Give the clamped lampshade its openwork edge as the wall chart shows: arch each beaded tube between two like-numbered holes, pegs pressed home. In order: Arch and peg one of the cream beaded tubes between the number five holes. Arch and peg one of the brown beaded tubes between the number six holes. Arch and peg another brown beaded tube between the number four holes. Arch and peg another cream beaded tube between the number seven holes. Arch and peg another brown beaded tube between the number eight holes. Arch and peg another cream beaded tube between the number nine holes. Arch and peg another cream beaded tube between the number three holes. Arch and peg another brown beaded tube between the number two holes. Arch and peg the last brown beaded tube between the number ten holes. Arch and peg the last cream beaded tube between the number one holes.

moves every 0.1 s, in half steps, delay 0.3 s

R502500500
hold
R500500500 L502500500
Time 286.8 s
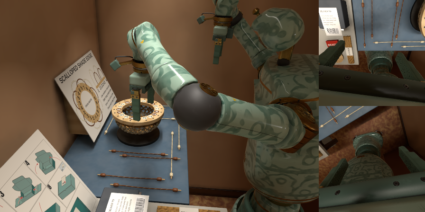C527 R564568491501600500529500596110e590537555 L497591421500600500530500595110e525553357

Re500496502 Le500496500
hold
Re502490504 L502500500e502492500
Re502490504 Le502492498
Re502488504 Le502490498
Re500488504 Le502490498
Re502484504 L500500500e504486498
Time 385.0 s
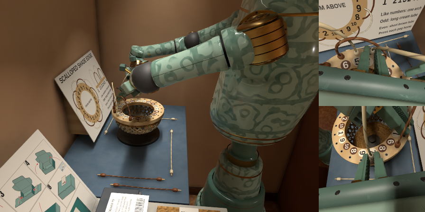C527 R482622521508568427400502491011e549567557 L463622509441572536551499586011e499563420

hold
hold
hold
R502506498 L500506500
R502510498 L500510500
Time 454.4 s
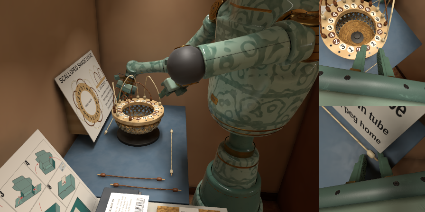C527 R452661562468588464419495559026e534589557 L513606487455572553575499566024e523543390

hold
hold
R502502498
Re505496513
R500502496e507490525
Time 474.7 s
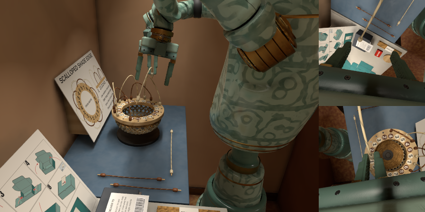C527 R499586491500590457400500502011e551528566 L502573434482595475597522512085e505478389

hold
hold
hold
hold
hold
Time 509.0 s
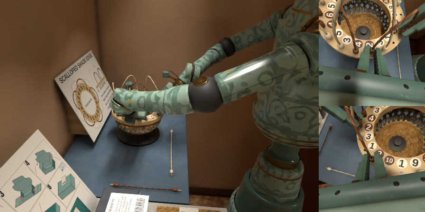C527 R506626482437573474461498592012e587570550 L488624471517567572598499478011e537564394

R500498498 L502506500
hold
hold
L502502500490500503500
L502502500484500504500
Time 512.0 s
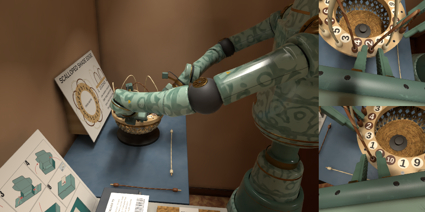C527 R506626481438574474461499592020e587570550 L489625470517569570598498478020e537564393

R539476540523504506504 L495492456485510514508
R535486546531504507500 L498506460480514520500
R531496549533504508500e510494515 L500518466476516523500
R531496549535506508500 L500520466476518523500
R529496549535506508500 L500520466476518521500
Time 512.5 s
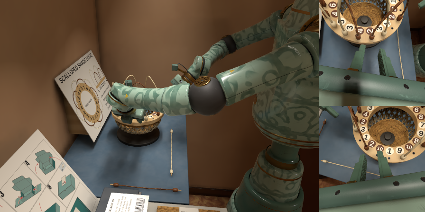C527 R516619490434574487463483591024e592568558 L487622459514577562595506471028e536560384

R529496549535506508500 L500520466476516521500
R530496551537506508500 L498520466476516523500
R532494551537506508500e511506507 L498518466476516523500
R531494549535506508500e513506507 L498518464474516523500
R529494549535506508500e515510504 L498518466474516523500
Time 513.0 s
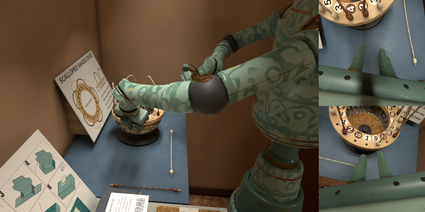C527 R524618503429569513469452582024e595569561 L487628450504591542587517454028e536557380

R532494551537506508500e519514504 L498518466476518523500
R532492551537506508500e521516506 L498518466476518523500
R531490549537506510500e521516506 L498516466476516523500
R531492549537506510500e523516506 L498516466476516523500
R531492549535506508500e525514505 L498516466476516523500
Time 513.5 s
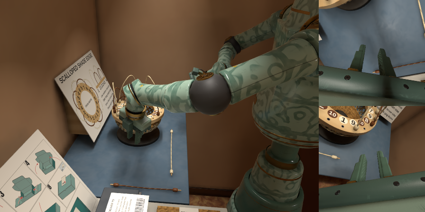C527 R532616517425555536477426564024e600571563 L486633440489597521574522436028e536555376

R531492547535506508500e525514507 L498516466476516523500
R529490541533506508500e523512506 L498516466474516523500
R524492534525504505500 L498516466474516521500
R515494523517504504500 L497514468476516521500
L499516468476516523500
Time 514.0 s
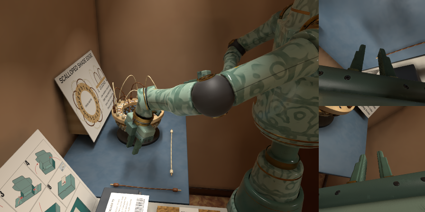C527 R540613529423534554486408537024e606575565 L485638431470595503558521422028e537555373

R502500502 L496514466476516523500
L496514466476518523500
L499514468476518523500
L499512470476516523500e504510500
L497516472478514522500
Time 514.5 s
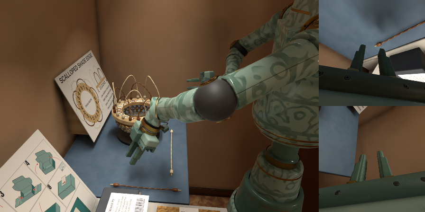C527 R542613532423528557488406531024e608575565 L484642422450586489542512410028e538557372

L493524475480514520500
L492536479483510514500
L490540485491506509500
L493534493
L498516496
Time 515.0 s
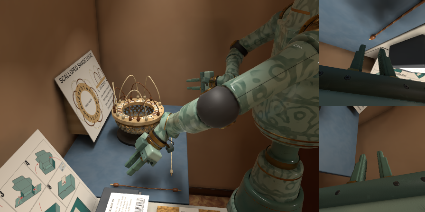C527 R542613532423529557488406531024e608575565 L482648415434572481528501404028e540562373

hold
hold
L492504499
L482510498
L472516499
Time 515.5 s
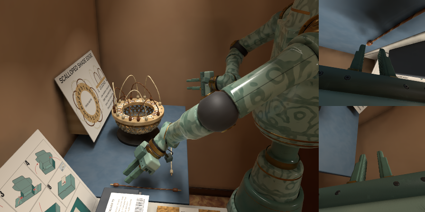C527 R542613532423529557488406531024e608575565 L481653414432571481527500404028e541565375

L468518497
L472518497
L479518496
L490516497
L498512500
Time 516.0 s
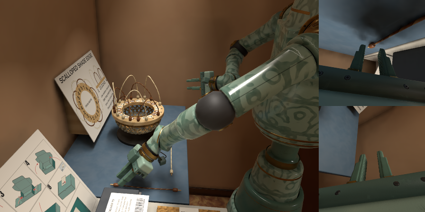C527 R542613532423529557488406531024e608575565 L474657414432571481528500404028e540567381

hold
L500500500
L500500500500500500472
hold
hold
hold
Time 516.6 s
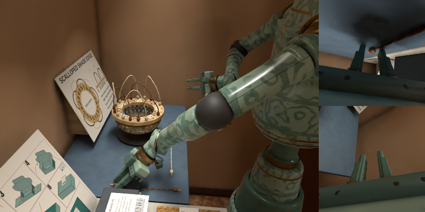C527 R542613532423529557488406531024e608575565 L473660413432571481527501404028e541569383

L500498498
L502492500500500498500
L502482500501500494500
L502476500503500490500
L504472502504500483500
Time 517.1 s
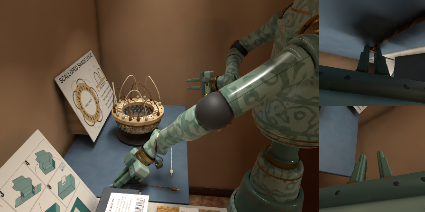C527 R542613532423529557488406531024e608575565 L473660413432571481527500404012e541569382

L506468501506500477500
L508464501507500473500
L508462501509500469500
L510460503510498465500e485452488
L513458509512496464500
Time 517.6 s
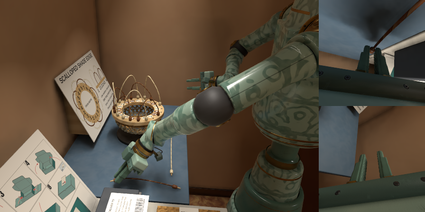C527 R542613532423529557488406531024e608575565 L474653413443581484527500404011e538560377

L518458514511494469500
L523456524509490473500
L528454533508484479500
L533456543506478485500
L538456552507474487500
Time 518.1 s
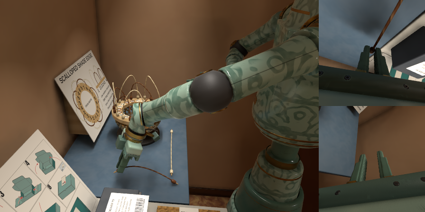C527 R542613532423529557488406531024e608575565 L477642416469595491530501405011e535550374

L541458560505470491500
L543462566504468496500
L548466569504466498500e486474538
L548466569504464498500
L548468571504464498500
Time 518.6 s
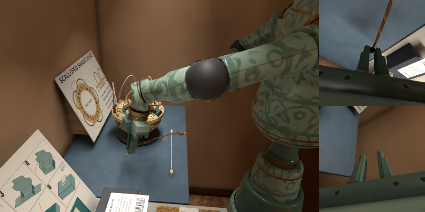C527 R542613532423529557488406531024e608575565 L487630429482598491551502414011e532545379

L548472571504464498500
L550474573504464496500
L550474573504462496500
L548476573504462498500
L548478573504464498500
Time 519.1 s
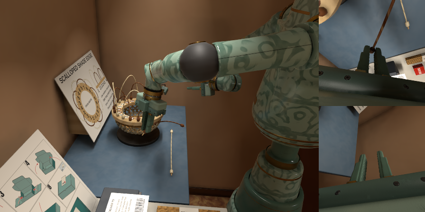C527 R542613532423529557488406531024e608576565 L500622448487599489576503435011e529539392

L548480573504464498500
L550482575504462498500e507482564
L551486577506462497500e509484567
L550488575506464497500
L550492571504466498500
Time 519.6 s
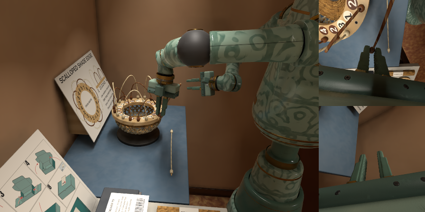C527 R542613532423529557488406531024e608575565 L513616467493599488594502465011e530535409

L546496567504466498500
L538498558504470498500
R502498498500500500540 L533500549504476500500
R502498498500500500540 L526502535504482500500
R500500500500500500540 L517502526502488500500
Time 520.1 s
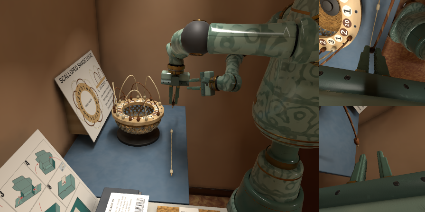C527 R542613532423529557488406531024e608576565 L526614487499599490600501498011e534534425

R500500500500500500521 L510502515502494500500
hold
hold
hold
hold
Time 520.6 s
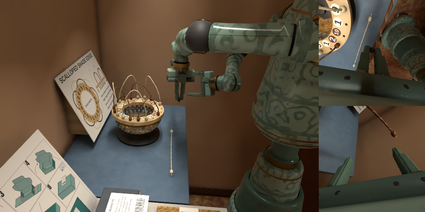C527 R542613532423529557488406531085e608576565 L531615494501600492599500511011e536535430

hold
hold
hold
hold
hold
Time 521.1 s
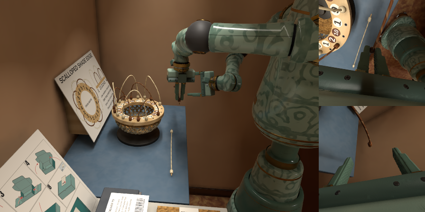C527 R542613532423529557488406531085e608576565 L531615494501600492599500510011e536535430

hold
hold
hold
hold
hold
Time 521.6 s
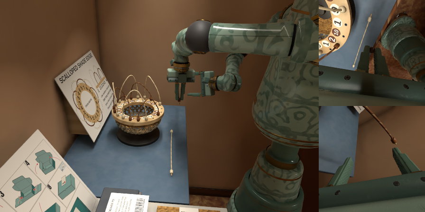C527 R542613532423529557488406531085e608576565 L531615494501600492599500510011e536535430

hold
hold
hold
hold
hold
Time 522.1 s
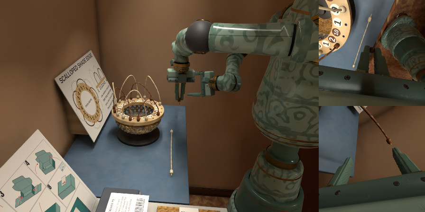C527 R542613532423529557488406531085e608576565 L531615494501600492599500510011e536535430

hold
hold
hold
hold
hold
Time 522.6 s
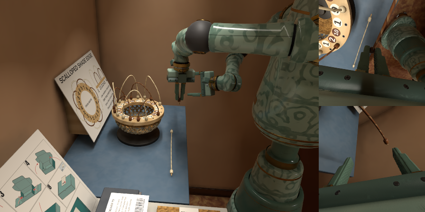C527 R542613532423529557488406531085e608576565 L531615494501600492599500510011e536535430

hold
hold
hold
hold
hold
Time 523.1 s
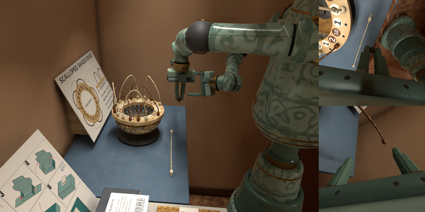C527 R542613532423529557488406531085e608576565 L531615494501600492599500510011e536535430

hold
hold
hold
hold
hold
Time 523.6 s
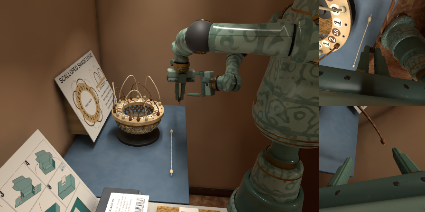C527 R542613532423529557488406531085e608576565 L531615494501600492599500510011e536535430

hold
R491494507506502501460
R477490515512504501460
R466486522516508500461
R460484524518510500500
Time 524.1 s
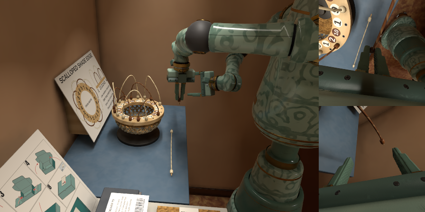C527 R541613532423528558488406531085e608576565 L531615494501600492599500510011e536535430

R466486522518510500500
R474488517514508500500e479494488
R487494509
R496496502
hold
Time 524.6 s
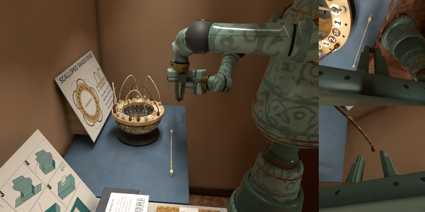C527 R532609537428518567490402517034e603575562 L531615494501600492599500510011e536535430

L502498500
hold
hold
hold
R494502505
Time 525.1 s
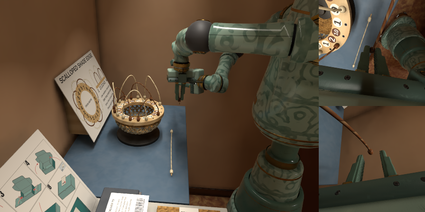C527 R531608538429517568491402515034e602574562 L531615494501600492599500510011e536535430

R489504509500498500500
R485504514498498500500
R482506518496496500500
R484506516
R487504513498498500500
hold
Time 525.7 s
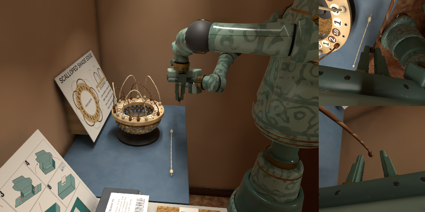C527 R528610541428518567491402516034e601572563 L531615494501600492599500510011e536535430

hold
hold
R500500500500500500466
hold
hold
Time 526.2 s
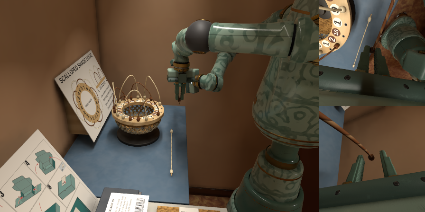C527 R526610543427518566491402517034e600570564 L531614494501600492599500510011e536535430

hold
hold
R502498500
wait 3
Re508508499
R500498500e526528497
Re542544495
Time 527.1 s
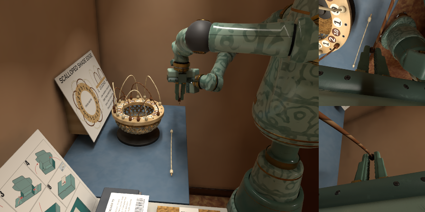C527 R526610543427518566491402517012e600570564 L531614494501600492599500510011e536535430

R502498502e549548491
R502496502502500502500e549548487
R500496504e548546481
Re548546477
R502498502e547544473
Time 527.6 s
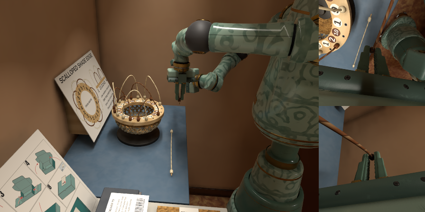C527 R526610543427519566490402518012e610580562 L531614494501600492599500510011e536535430

R502498502502500502500e547544467
R502496502e544542463
R502498502e527526475
Re511510491
hold
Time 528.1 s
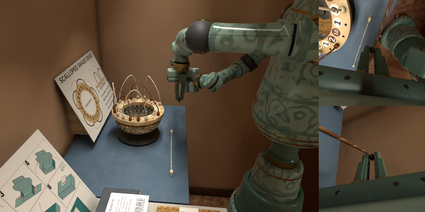C527 R526610543427519566490402518012e622592554 L531614494501600492599500510011e536535430

hold
hold
R498500496494498499500 L498500498502494502500
R493500493485496496500 L496500496507488505500
R490500485475494495500 L491498493513482509500
R488500479469492493500 L489498493517476512500
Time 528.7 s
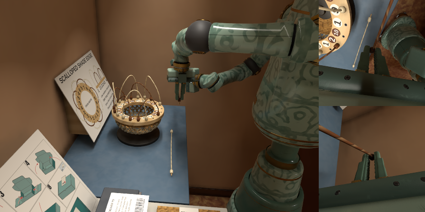C527 R526610543427519565490402518012e624594553 L531614494500600492599500511011e536535430

R485502475467490492500 L487498493520474514500
R485500475465488492500 L485496494520474514500
R485500475463488492500 L485496494520474514500
R485502475463488492500 L487498493520472514500
R485502475463490492500e490486515 L489498493520474514500e494486479
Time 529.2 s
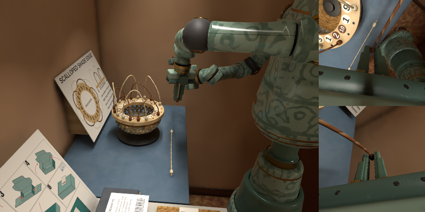C527 R523611538425539553482411541012e623593554 L528614493491599505595507531011e532532422

R487502475463490490500 L487498493520474514500e494488479
R487500475463488490500 L487498493520474514500e496492482
R487502475465488492500 L487498493520474514500
R485500477465490492500 L487498493520474516500
R485504475463490490500 L487500493520472516500
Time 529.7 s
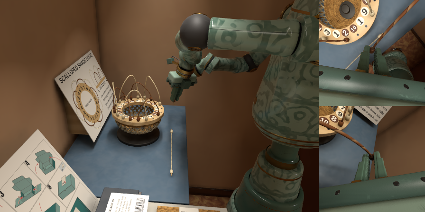C527 R519612532425560528470432567012e620589557 L524614491475595518582511556011e531529416

R485502475463488490500 L487498495520472514500
R487500475463488490500 L487498493520472514500
R487500477465490490500 L487498493520474516500
R487502477465490492500 L487496493520474516500
R487506475465488490500 L485498494520472516500
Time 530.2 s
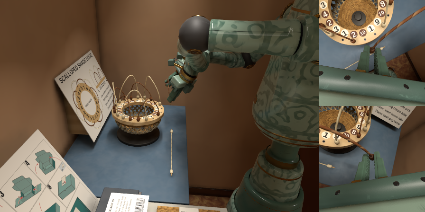C527 R515613525430571499458461582012e618585560 L521614489457586526564509576011e530532413

R483506476467490490500 L483502496518474516500e503522508
R477516472471492493500 L480516500513480513500
R471526471479494496500 L474526503511484509500
R471530471488496497500 L474530505
R473530477 L479528506502496502500
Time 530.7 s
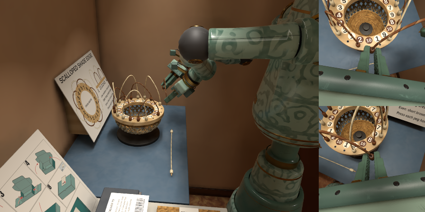C527 R511614519438572470449492586012e613583560 L516614488439574527543502590011e531538413

R487518487 L488516503
R498506496
hold
hold
hold
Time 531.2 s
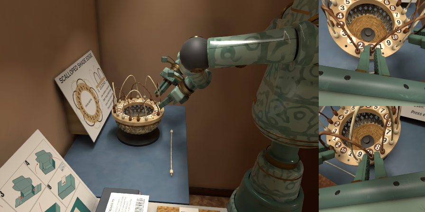C527 R505620513440571463447500585012e608585555 L511621490435571526537500593011e532543415

L500500500
R500502496500500498500 L502500502
R497508488500500496500 L506504501502500498500
R495512487 L506506501504500498500
R497512492 L504508500
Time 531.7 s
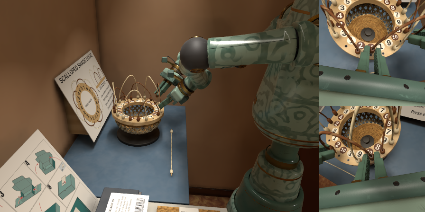C527 R505621513440571463447500585012e608585555 L511621490435571526537500593011e532544415

R500510498 L502508500
R502510500 L500508500
R502508500 L500508500
R500508500 L502510500
R500508500 L502508500
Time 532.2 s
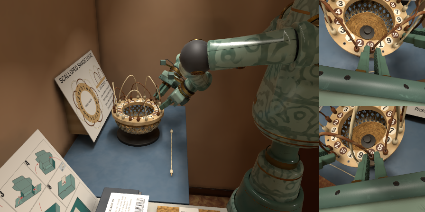C527 R504624511441572463447501585012e607586553 L512623490436572527537498593011e532545414

hold
hold
hold
R500506500 L502506500e501498506
R500512500 L502512500e501500506
R500514500 L502514500
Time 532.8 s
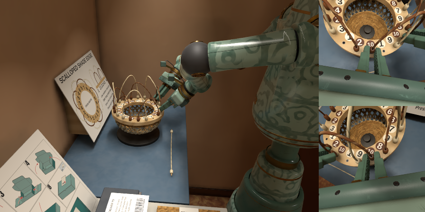C527 R504625511441571462447500585012e607586553 L512624490435571527537498593011e533547415

R500516500 L502514500
R500516500 L502516500
R500516500 L502516500
R500516500
hold
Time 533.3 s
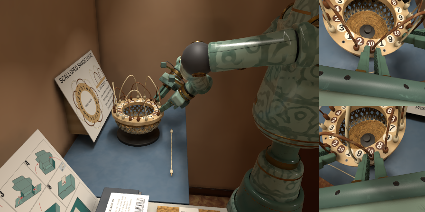C527 R504626511440571462447500585012e607587552 L512626490435571527537498593011e533547415

R500504500 L500504500
R500502500 L500502500
hold
hold
R500502500502500498510 L500502500500500500510
R500502500502500498508 L500502500500500500509
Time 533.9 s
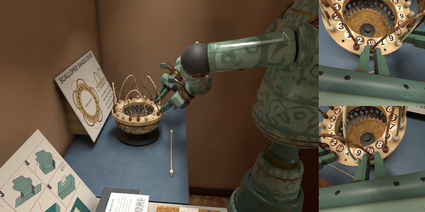C527 R504627511441571462447500585012e607587552 L512626490435571527537498593011e533547415

R500500500500500500500 L500500500
hold
R509490505 L510488497
R521476512 L523474491
R534466514506498499500 L530470483496504496500
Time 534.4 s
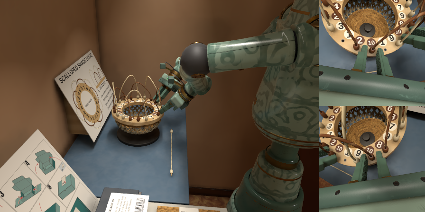C527 R504627511441572463447500585020e607587552 L512626490436571527537498593020e533547415

R540466516514496497500 L532476476489508493500
R539478508521496494504 L523492473481512490504e493466493
R534490500529494491500 L513508470477516488500
R532498497533492488500 L507516471472520487500
R530500497533492488500 L505520469472520485500
